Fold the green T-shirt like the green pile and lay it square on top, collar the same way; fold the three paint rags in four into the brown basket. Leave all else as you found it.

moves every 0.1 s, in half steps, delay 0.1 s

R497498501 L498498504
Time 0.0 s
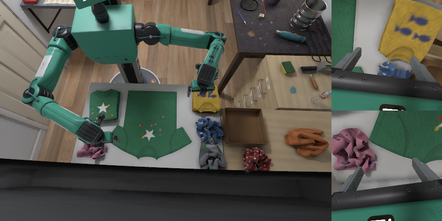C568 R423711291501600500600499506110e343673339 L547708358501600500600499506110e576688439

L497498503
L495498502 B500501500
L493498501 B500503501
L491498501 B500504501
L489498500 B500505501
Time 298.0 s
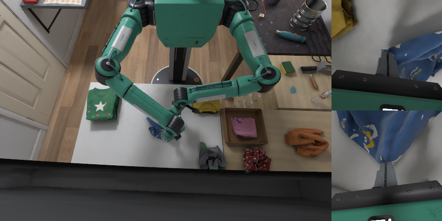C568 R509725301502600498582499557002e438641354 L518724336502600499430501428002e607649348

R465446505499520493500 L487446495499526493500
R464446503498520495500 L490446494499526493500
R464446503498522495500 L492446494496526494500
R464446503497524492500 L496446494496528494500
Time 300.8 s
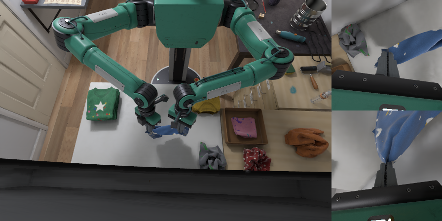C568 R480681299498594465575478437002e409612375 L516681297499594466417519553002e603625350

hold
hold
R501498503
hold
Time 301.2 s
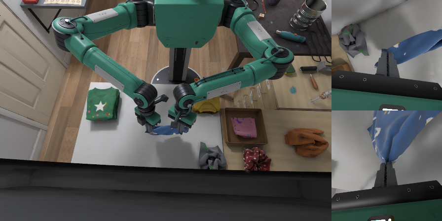C568 R480681299498594465575478437002e409612375 L516681297499594466417519553002e603625350

hold
hold
hold
hold
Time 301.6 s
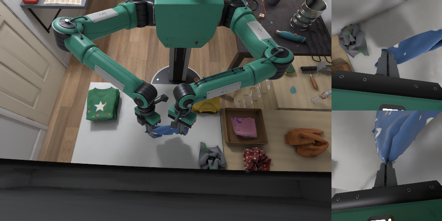C568 R480681299498594465575478437002e409612375 L516681297499594466417519553002e603625350

hold
hold
hold
hold
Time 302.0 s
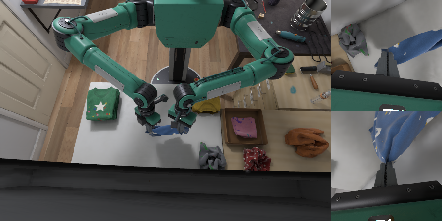C568 R480681299498594465575478437002e409612375 L516681297499594466417519553002e603625350

hold
hold
hold
hold
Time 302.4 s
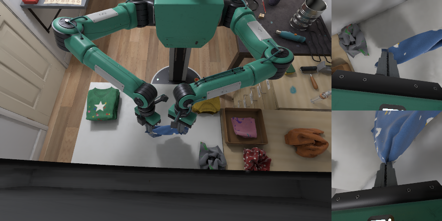C568 R480681299498594465575478437002e409612375 L516681297499594466417519553002e603625350

hold
hold
hold
hold
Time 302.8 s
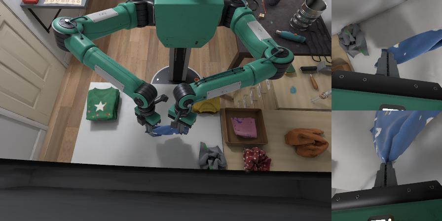C568 R480681299498594465575478437002e409612375 L516681297499594466417519553002e603625350

hold
hold
hold
hold
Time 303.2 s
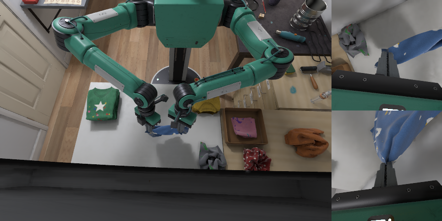C568 R480681299498594465575478437002e409612375 L516681297499594466417519553002e603625350

hold
hold
hold
hold
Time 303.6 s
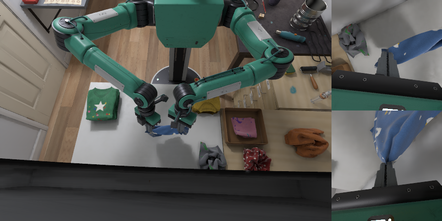C568 R480681299498594465575478437002e409612375 L516681297499594466417519553002e603625350

hold
hold
hold
hold
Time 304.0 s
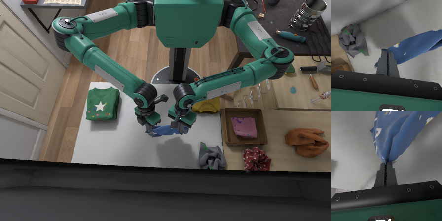C568 R480681299498594465575478437002e409612375 L516681297499594466417519553002e603625350

hold
hold
hold
hold
hold
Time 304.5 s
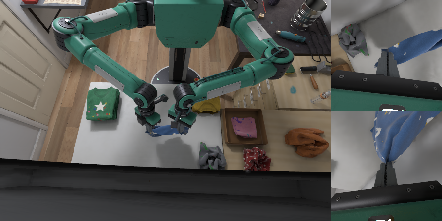C568 R480681299498594465575478437002e409612375 L516681297499594466417519553002e603625350

hold
hold
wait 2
R499496493 L501502492
R497496481 L499508482
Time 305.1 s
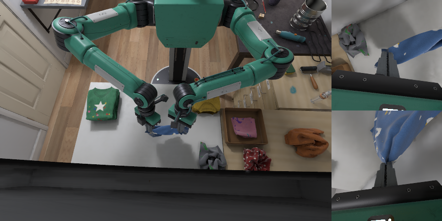C568 R480681298498594465575478437002e409612375 L516681297499594466417519553002e603625350

R496498472501502498500 L498518473502498501500
R495498470 L499526471
R497502481 L497534481
R500508494 L498538495
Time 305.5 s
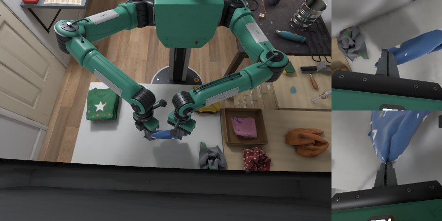C568 R479681292499594466574478437002e410614373 L516685291499594467417518552002e601629349

R502520505 L500542506
R504532512 L501540513e501516498
R504534523500502500500 L502536520500502500500
R504528532 L503526529500504500500
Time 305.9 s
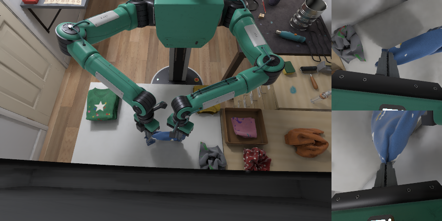C568 R479687293499594466574478437002e410616372 L515695292499594466417518553002e600633348

R503522540500504500500e491502505 L503522536
R502522542500504500500e491502505 L502518538500504500500
R502520542500504500500e491502505 L502518538500504500500
R503522540500504500500e492506503 L505518536500504500500
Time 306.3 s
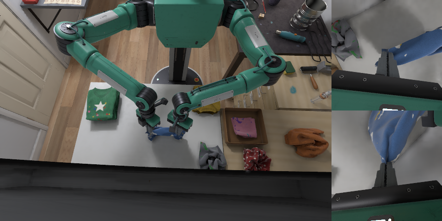C568 R479692301498594465572477435002e408616374 L515700299498594466418518555002e603634348

R503522540500504500500e495506502 L505520536502504501500
R502524542500504500500e495506502 L503520536502504501500
R502522542500504500500 L502518538500504500500
R502522542502504501500 L504516538500504500500
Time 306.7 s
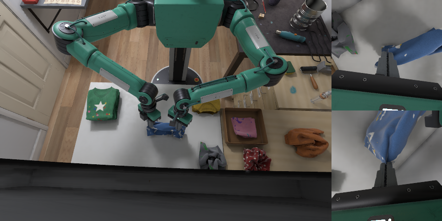C568 R480697310497594465571477433002e406617375 L515704307497594467420518557002e605636349

R502522542502504501500 L505516536500504500500
R503522540500504500500 L503518536500504500500
R503522540500504500500 L502518538500504500500
R502522542500504500500 L502516538500504500500
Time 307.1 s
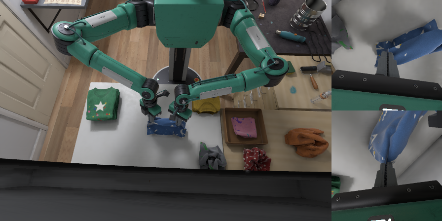C568 R480703318496594466569478431002e404618376 L516708314496594466421518559002e607637349

R502522542500504500500 L503516536
R503522540 L504518538500504500500
R503522540500502500500e501506498 L504518538
R503522540500504500500 L502516538500504500500
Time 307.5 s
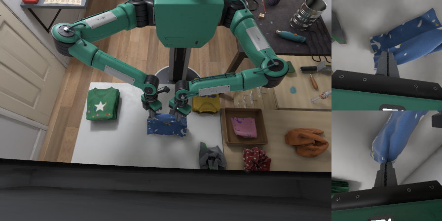C568 R480708326496594466567478429002e402620377 L516712322495594466423518561002e609639349

R505522541500504500500 L502516538
R504522543 L504518538
R502522542500502500500 L504518538500502500500e498508499
R501520539 L502518538e498502499
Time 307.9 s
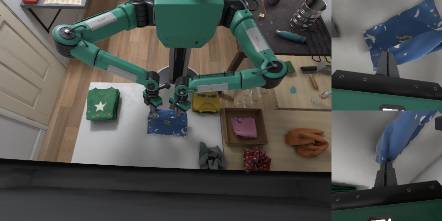C568 R481713335495594466566477428002e402622376 L516716330495594466424518562002e609641349

R502516531500502500500 L500514530e496508498
R504512523 L502508522500502500500e498508499
R504504512 L502502512
L502502505
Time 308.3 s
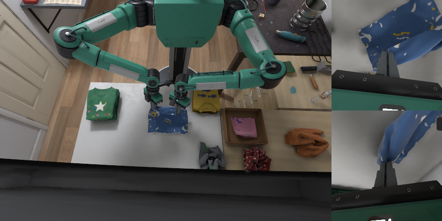C568 R481716341495594466565477427002e402624376 L516719335494594466425518563002e609642349

hold
hold
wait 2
R500502494502500501500 L502500494503498499500
R499506487504498500500 L503504488505496498500
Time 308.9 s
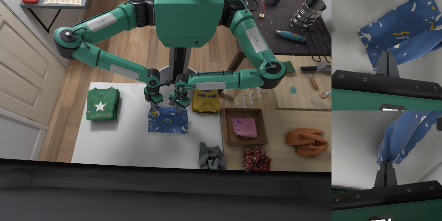C568 R481716341495594466565478427002e402624376 L516719335494594467425518563002e609642349

R498510478509496499500 L502506484507496499500
R496512472509494499500 L501508481509496499500
R499514471509494499500 L500510478509496499500
R499516471510496497500 L500512478510496497500
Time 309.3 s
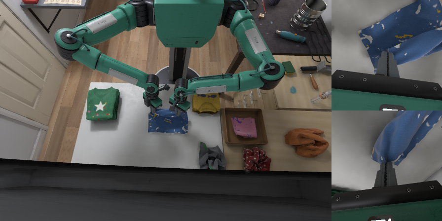C568 R480719335496596472567482428002e402625375 L517721331496596472423515562002e608644349

R499516471510496497500 L499514480510496497500
R499516471509496499500 L499514480509498499500
R499518471509496499500 L499514480509498499500
R501520472509498499500e517510485 L501514481509498499500
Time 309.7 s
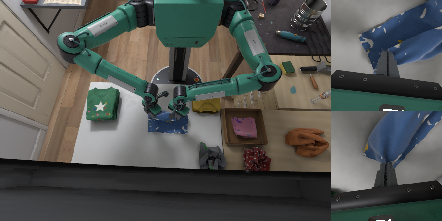C568 R480724328498598480570487430002e404628373 L516725325499598480421511561002e606647348

R500520474509498499500 L501516483509500499500
R499520476509498499500 L501518483509500499500
R499522476509500499500 L501518483509500499500
R498526478509500499500 L500520485509500499500
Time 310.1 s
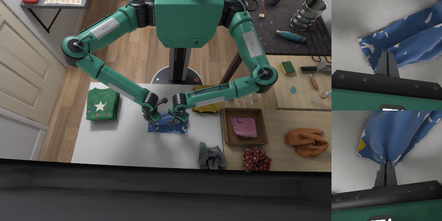C568 R479728323499599486570490430002e406630371 L516729322499599486421508561002e604650348

R498526480509500499500 L499522487509502499500
R499526482511500500500 L499526487509502499500
R500528485511502500500 L499528487511502500500e483520499
R500530489511502500500 L499530491511502500500
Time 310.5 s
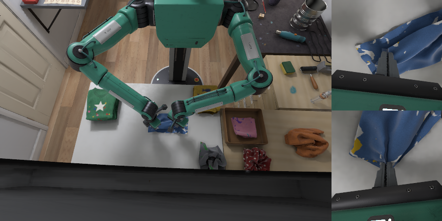C568 R479734318500600494570496429002e409635368 L516734318500600494422504562002e602654348

R500526494509502499500 L502524496509502499500
R501518498506502500500 L503516499506502500500
R499506502 L502508501
hold
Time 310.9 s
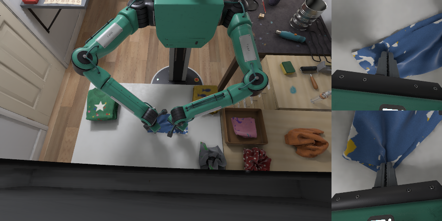C568 R479740316500600500569500428002e412640365 L515739317500600500422500563002e599658348

L501498503500500500500
hold
hold
R503504499502500501500
R501508498502500501514
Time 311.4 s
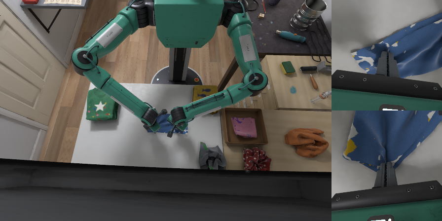C568 R479739317500600499569500428002e412640365 L515739317500600500422500563002e599658348

R501506498500500500507
hold
hold
hold
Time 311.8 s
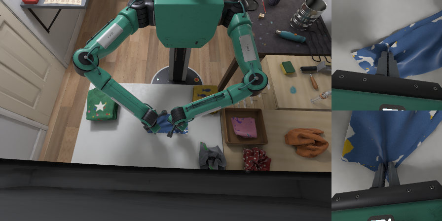C568 R479741316500600500569500428009e413641365 L515739317500600500422500563002e599658348

hold
R501498503500500500509
L504498500
R501498503500500500515 L509498499
L512498498
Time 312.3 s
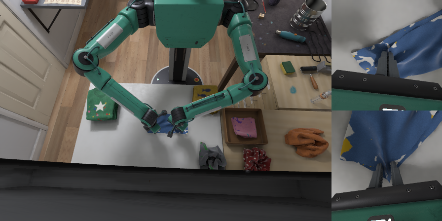C568 R479741316500600500569500428027e413641365 L516739317500600500422500563002e599658348

R501500503500500500509 L510498497
L509498499
R502498501500500500509 L509498499
L509498499
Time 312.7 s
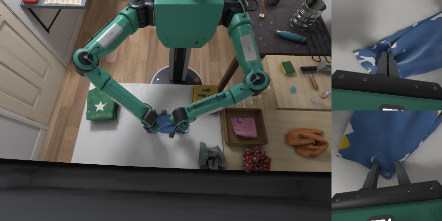C568 R479741316500600500569500428045e412641365 L518739316500600500422500563002e601658348

L510498497
R501500503 L510498497
L509500499
L506504500
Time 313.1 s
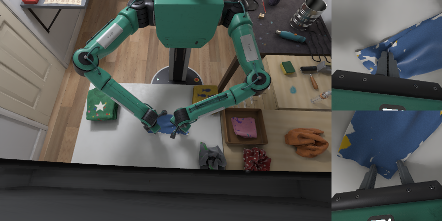C568 R479741316500600500569500428046e413641365 L519739315500600500422500563002e602658348

L506506500501500498514
L504504500501500498507
L504500500500500500508
L505498498
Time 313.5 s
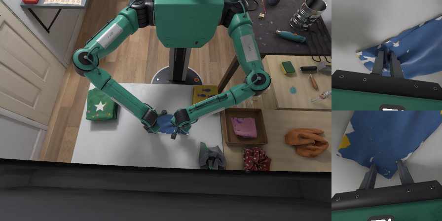C568 R479741316500600500569500428046e413641365 L520741315500600501422500563010e603659348

L508498497500500500508
L509498495
L509498495500500500509
L509498495
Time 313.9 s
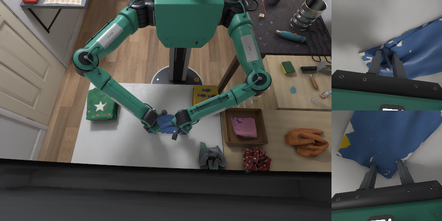C568 R479741316500600500569500428046e413641365 L522741314500600501422500563033e603659348

L509498495500500500508
L509498495
L508498497
L507498499
